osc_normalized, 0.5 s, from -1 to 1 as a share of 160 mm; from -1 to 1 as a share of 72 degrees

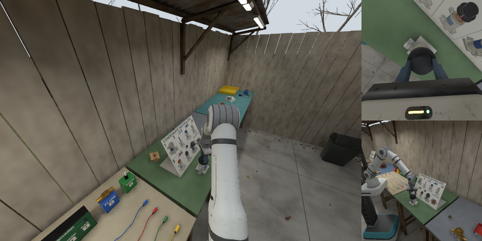R 598 -178 107, 0 0 -100, 100 -1 0, 49. Base. Camera 11 129 795, 84 -20 -51, -23 -97 0

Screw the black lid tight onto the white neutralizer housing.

[-0.003, 0.000, -0.004, 0.001, 0.002, -0.466, 0.26, 0.000, 0.000, 0.000]
